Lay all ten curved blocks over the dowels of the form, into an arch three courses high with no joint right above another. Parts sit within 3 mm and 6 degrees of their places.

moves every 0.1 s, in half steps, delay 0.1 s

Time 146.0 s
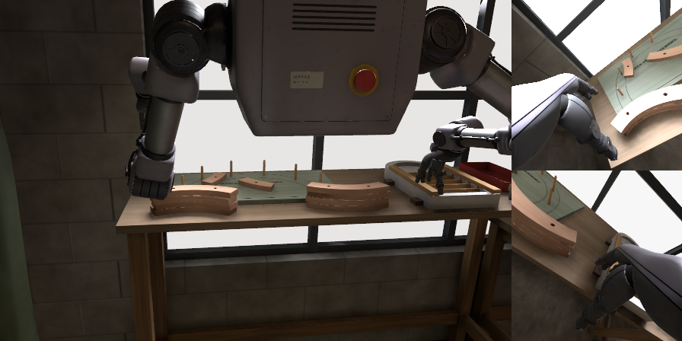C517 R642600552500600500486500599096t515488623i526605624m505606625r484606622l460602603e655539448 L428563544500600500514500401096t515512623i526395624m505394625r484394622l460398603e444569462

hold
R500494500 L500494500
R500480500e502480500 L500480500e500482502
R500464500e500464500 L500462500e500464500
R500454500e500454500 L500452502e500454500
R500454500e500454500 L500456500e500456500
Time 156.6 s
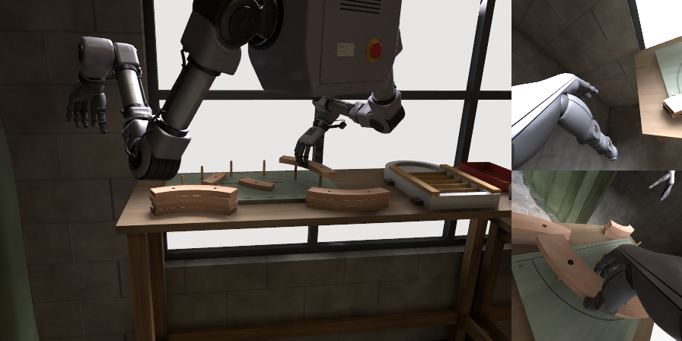C517 R555602619500600500423500436045t516517624i523577626m505576625r487577622l467571609e604547565 L390551521500600500564500423096t515512623i526395624m505394625r484394622l460398603e447557460

hold
Rt501523495
hold
hold
R500510500
R500520500
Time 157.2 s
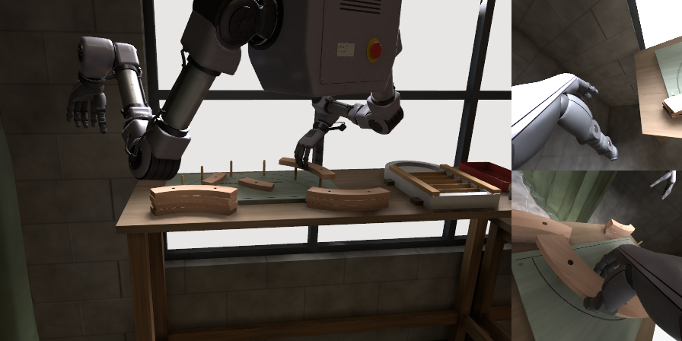C517 R555604619500600501423500436045t516517624i523577626m505576625r487577622l467571609e603547565 L390551521500600500564500423096t515512623i526395624m505394625r484394622l460398603e447557460

R500534500
R500542502
R500546500
R500546500t500518497i499490499m500496499r500497500
R500538500t500506500i500497500m500498500r500499500
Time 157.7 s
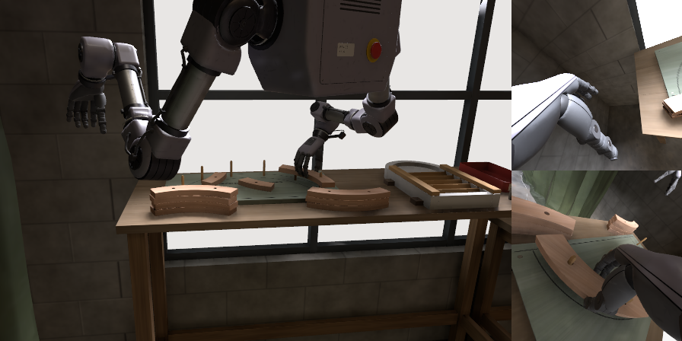C517 R555613619500600500423500436045t516517624i523577626m505576625r487577622l467571609e598550564 L390551521500600500564500423096t515512623i526395624m505394625r484394622l460398603e447557460

R500526500t500499500i500501500m500501500r500501500
R500512502l500501500
R500504500i500501500m500501500r500501500l500502500
Rt500499500i500501500m500501500r500501500
Rt500497500i500503500m500503500r500503500l499504500
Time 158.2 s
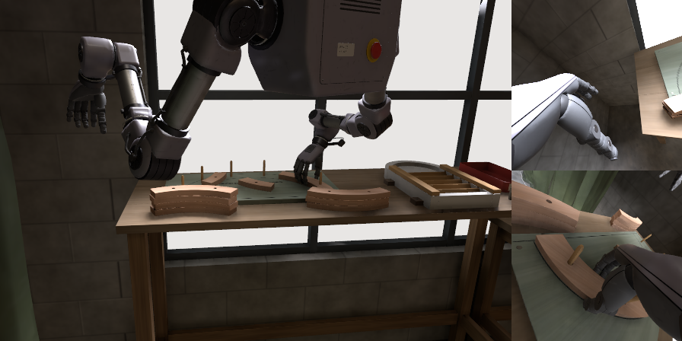C517 R555619619500600500423500436049t516515625i523579626m505578625r486579622l467572609e595551564 L390551521500600500564500423096t515512623i526395624m505394625r484394622l460398603e447557460

Rt500493500i501506500m500506500r499506500l498508500
Rt500495500i500504500r500504500l498510500
hold
R500496500t499500500
R500480500t500501500l500501500
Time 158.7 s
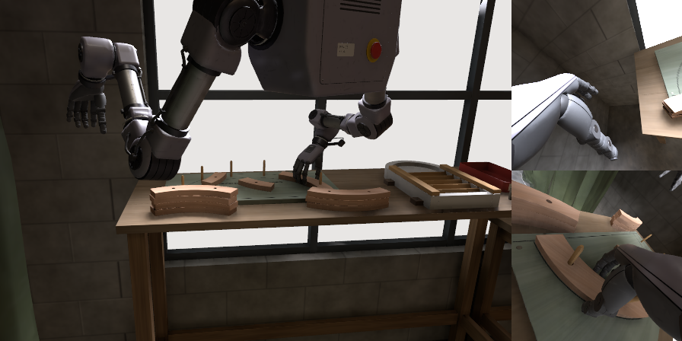C517 R555619619500600501423500436060t515509625i524584626m505584625r486583622l464583610e595551564 L390551521500600500564500423096t515512623i526395624m505394625r484394622l460398603e447557460

R500456502t500498500i500502500m500502500r500503500l499503500
R500424502m500503500
R492404502500502500500m500502500
R457406500500512500500
R419422501498524500500
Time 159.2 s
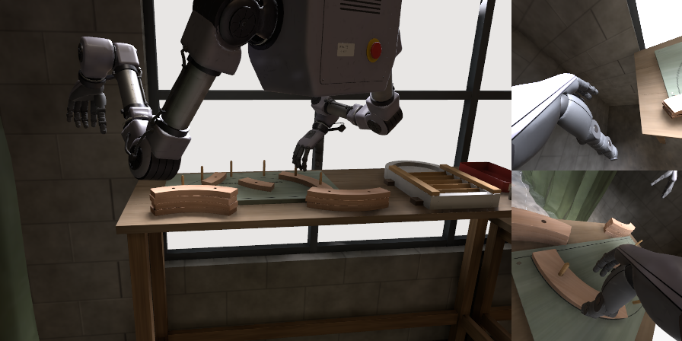C517 R553602620500600501422501437063t515508625i524586626m505586625r486586622l464586609e602548564 L390551521500600500564500423096t515512623i526395624m505394625r484394622l460398603e447557460

R386454502498534500500
R370476503498540500500
R362492502500542502500
R366498503500540502500
R368500503500540500500
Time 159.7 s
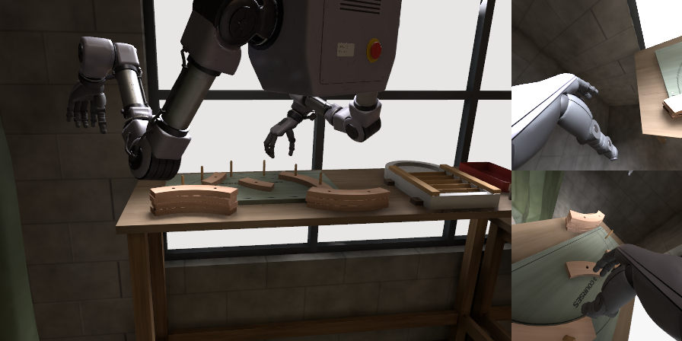C517 R522593620500600500406500466063t515507625i524586626m505586625r486586622l464586609e586554563 L390551521500600500564500423096t515512623i526395624m505394625r484394622l460398603e447557460

R366502501500542500500
R364502502502542500500
R364502502502542500500
R366504503502540500500
R370510503502540500500
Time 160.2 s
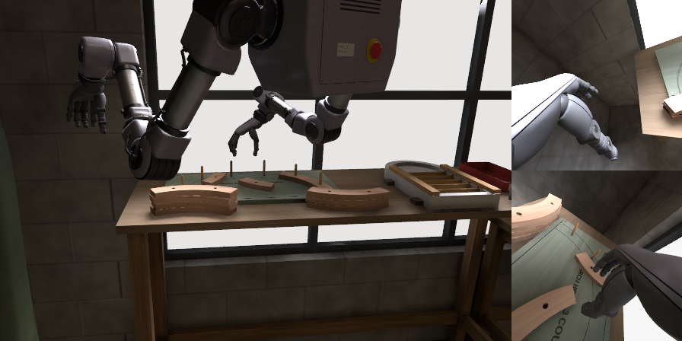C517 R487593621500600499400500503063t515507625i524586626m505586625r486586622l464586609e553556556 L390551521500600500564500423096t515512623i526395624m505394625r484394622l460398603e447557460

R376520501502538502500
R398530501502530502500
R437538502502518500500
R472538501504508499500
R494528501
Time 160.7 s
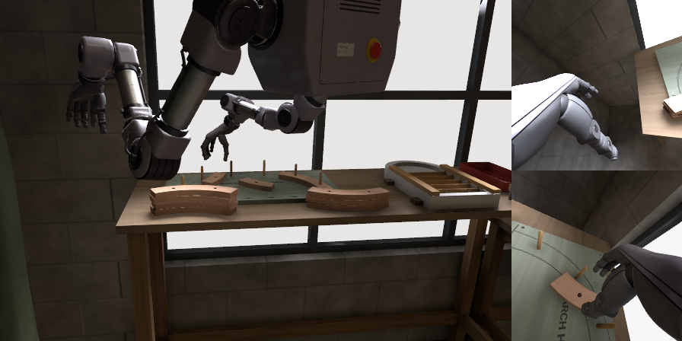C517 R461599622500600499404500529063t515507625i524586626m505586625r486586622l464586609e531548552 L390551521500600500564500423096t515512623i526395624m505394625r484394622l460398603e447557460

hold
R502502500500500500500
hold
hold
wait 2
R498514500
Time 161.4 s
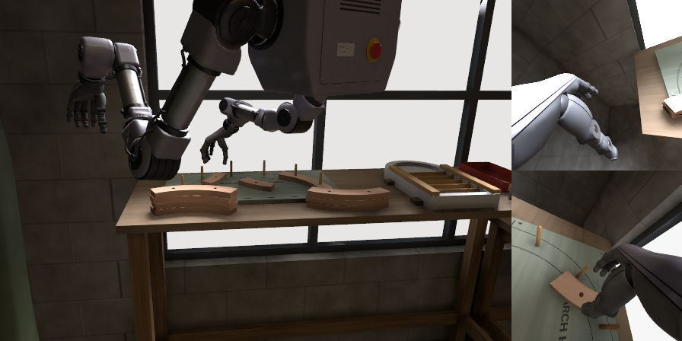C517 R461602622500600500404500529063t515507625i524586626m505586625r486586622l464586609e530548551 L390551521500600500564500423096t515512623i526395624m505394625r484394622l460398603e447557460

R498530500
R498542500
R500546500
R500540500
R500530500
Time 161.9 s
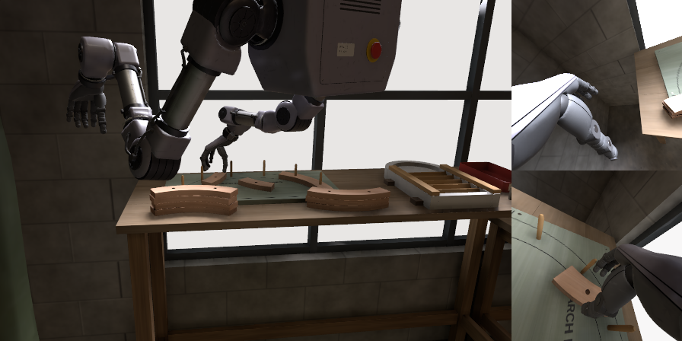C517 R461611622500600500404500529063t515507625i524586626m505586625r486586622l464586609e530547553 L390551521500600500564500423096t515512623i526395624m505394625r484394622l460398603e447557460

R498526500
R500526500
R500524500
R500522500
R494512503
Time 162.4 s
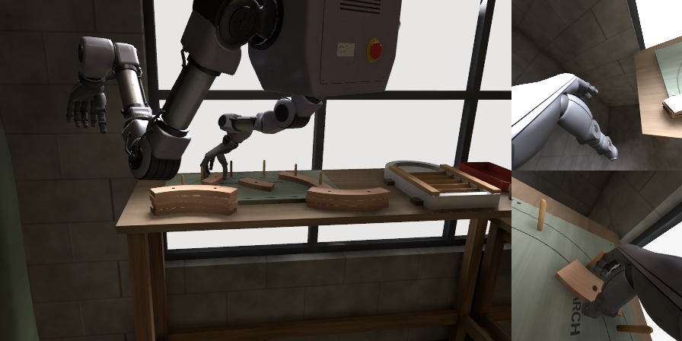C517 R461618622500600500404500529063t515507625i524586626m505586625r486586622l464586609e529545555 L390551521500600500564500423096t515512623i526395624m505394625r484394622l460398603e447557460

R491504504
R487498505
R488500502
R494502501
R500502500m500498500r500499500l500499500
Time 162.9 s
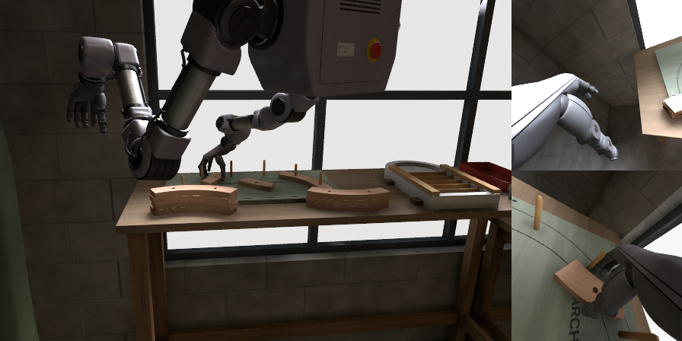C517 R459619623500600500404500529064t515507625i524586626m505586625r486586622l464586609e526540558 L390551521500600500564500423096t515512623i526395624m505394625r484394622l460398603e447557460

R504506497i500496500m500495500r500495500l501495500
R504506499i499493500m500492500r501492500l502492500
Ri499490500m500490500r501490500l502491500
Ri500496500m500495500r500495500l501496500
Ri500495500m500496500r500495500l501496500
